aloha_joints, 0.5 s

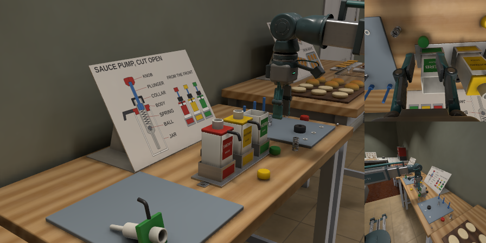R joints 0 95 60 58 0 -95 1, 626 -3 131, 0 0 -100, 2 100 0, 36. Torso joints 639. Base. Camera 225 993 425, 57 -77 -29, -80 -59 -1
[0.007, 1.657, 0.060, 0.058, 0.004, -1.656, 0.012, 0.38, 0.639, 0.000, 0.000, 0.000]

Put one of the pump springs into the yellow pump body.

[0.131, 1.541, 0.050, 0.048, -0.003, -1.540, -0.111, 0.38, 0.639, 0.000, 0.000, 0.000]
